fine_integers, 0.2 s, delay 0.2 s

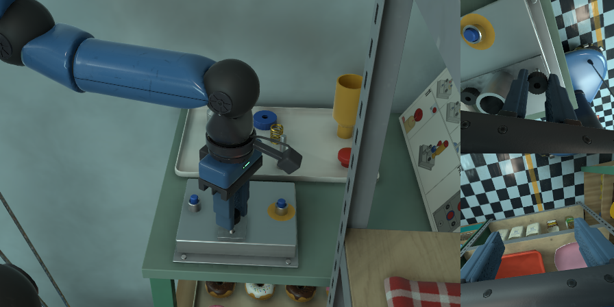R 341 -310 161, 0 0 -100, 0 100 0, 94. L 461 108 81, 0 0 -100, -49 -87 0, 26. Base. Camera 518 -504 682, -7 78 -62, 100 9 -1
34077,-31032,16144,4,31414,3,9400,46082,10836,8083,30375,-7923,-16,2577,0,0,0

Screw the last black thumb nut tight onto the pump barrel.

34098,-31028,16140,3,31413,2,9400,46105,10828,7336,30341,-8056,-19,0,2,3,4
